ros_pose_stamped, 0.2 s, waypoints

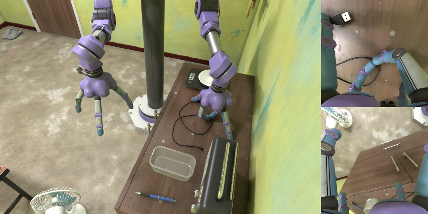R 736 -258 92, 0 0 -100, 0 100 0, 195, tips 0 -110 179, 143 0 160, 0 109 179, -143 0 160. L 761 208 5, -1 0 -100, -40 91 0, 0, tips 0 8 164, 131 0 170, 0 -9 165, -134 0 167. Camera 1344 -76 720, -68 6 -73, 9 100 0
right_pose: {position: {x: 0.7361, y: -0.2584, z: 0.0924}, orientation: {x: 0.000, y: 1.000, z: 0.000, w: 0.001}}
right_gripper: {position: 0.1954}
right_thumb: {thumb_x: 0.0000, thumb_y: -0.1097, thumb_z: 0.1789}
right_index: {index_x: 0.1429, index_y: 0.0000, index_z: 0.1601}
right_middle: {middle_x: 0.0000, middle_y: 0.1094, middle_z: 0.1790}
right_ring: {ring_x: -0.1429, ring_y: 0.0000, ring_z: 0.1601}
left_pose: {position: {x: 0.7613, y: 0.2083, z: 0.0047}, orientation: {x: 0.207, y: -0.978, z: 0.000, w: 0.004}}
left_gripper: {position: 0.0000}
left_thumb: {thumb_x: 0.0000, thumb_y: 0.0075, thumb_z: 0.1645}
left_index: {index_x: 0.1308, index_y: 0.0000, index_z: 0.1697}
left_middle: {middle_x: 0.0001, middle_y: -0.0085, middle_z: 0.1645}
left_ring: {ring_x: -0.1342, ring_y: 0.0000, ring_z: 0.1674}

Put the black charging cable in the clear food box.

right_pose: {position: {x: 0.7364, y: -0.2583, z: 0.0924}, orientation: {x: 0.000, y: 1.000, z: 0.000, w: 0.001}}
right_thumb: {thumb_x: 0.0000, thumb_y: -0.1056, thumb_z: 0.1789}
right_index: {index_x: 0.1456, index_y: 0.0000, index_z: 0.1576}
right_middle: {middle_x: 0.0000, middle_y: 0.1054, middle_z: 0.1790}
right_ring: {ring_x: -0.1456, ring_y: 0.0000, ring_z: 0.1576}
left_pose: {position: {x: 0.7607, y: 0.2086, z: 0.0024}, orientation: {x: 0.207, y: -0.978, z: -0.001, w: 0.002}}
left_gripper: {position: 0.0002}
left_thumb: {thumb_x: 0.0000, thumb_y: 0.0017, thumb_z: 0.1599}
left_index: {index_x: 0.1322, index_y: 0.0000, index_z: 0.1683}
left_middle: {middle_x: 0.0001, middle_y: 0.0005, middle_z: 0.1583}
left_ring: {ring_x: -0.1327, ring_y: -0.0001, ring_z: 0.1684}
